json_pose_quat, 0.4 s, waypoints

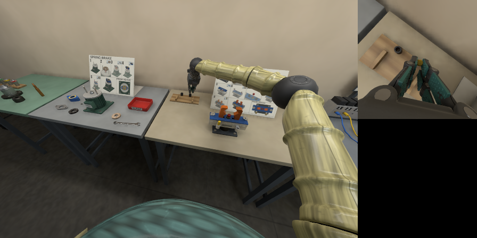R 978 132 83, 39 15 -91, 36 -93 0, 12. Base. Camera 131 20 532, 72 18 -67, 24 -97 0
{"arm": {"position": [0.978, 0.132, 0.083], "rotation": [0.039, -0.960, -0.179, -0.212], "gripper": 0.012}, "base": [0.000, 0.000, 0.000]}

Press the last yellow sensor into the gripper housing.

{"arm": {"position": [0.922, 0.117, 0.165], "rotation": [0.036, -0.962, -0.167, -0.212], "gripper": 0.000}}
